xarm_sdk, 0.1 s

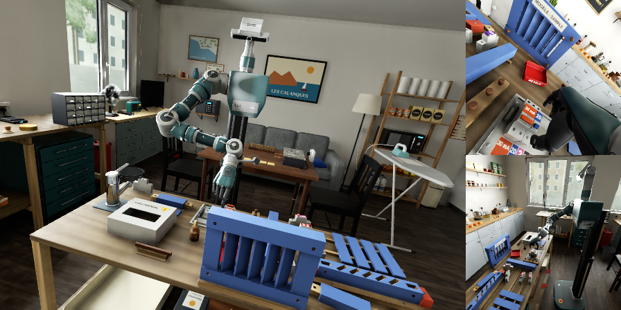R 481 -28 97, -1 -2 -100, 98 -20 0, 42, tips 14 8 124, 15 86 125, 6 44 74, -10 41 65, -22 39 59. Base. Camera 1298 -55 546, -96 4 -29, -1 99 14
arm.set_servo_cartesian([480.8, -27.6, 97.0, -179.9, 1.3, 78.3])
arm.set_gripper_position(373)
arm.move_thumb(14.3, 7.7, 124.1)
arm.move_index(14.7, 85.5, 125.0)
arm.move_middle(6.1, 44.0, 74.2)
arm.move_ring(-9.8, 40.8, 65.0)
arm.move_little(-21.5, 39.3, 59.4)
base.move(0.0, 0.0, 0.0)

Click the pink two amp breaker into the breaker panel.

arm.set_servo_cartesian([478.7, -2.6, 122.4, -179.8, 2.9, 86.0])
arm.set_gripper_position(380)
arm.move_thumb(15.3, 6.6, 124.1)
arm.move_index(14.8, 86.1, 125.0)
arm.move_middle(6.2, 44.0, 73.6)
arm.move_ring(-9.8, 39.9, 65.6)
arm.move_little(-21.2, 39.1, 58.6)
base.move(0.1, 0.0, 0.0)
